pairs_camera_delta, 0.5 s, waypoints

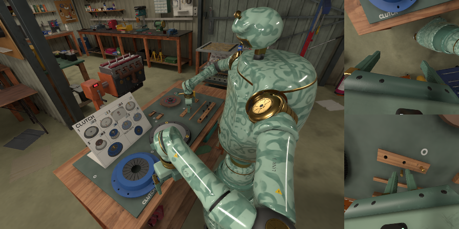R 128 -33 1227, 7 80 59, 7 -60 80, 22. L 7 246 581, 8 81 59, 87 -34 36, 110. Base. Camera 750, -7 -80 -59

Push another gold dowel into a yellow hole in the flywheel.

R: position x=+0 y=+0 z=+0 rotation rx=+0.2 ry=+0.0 rz=+0.2 grip=-22 | L: position x=+0 y=+0 z=+0 | base forward=+0 left=+0 turn_left=+0.0
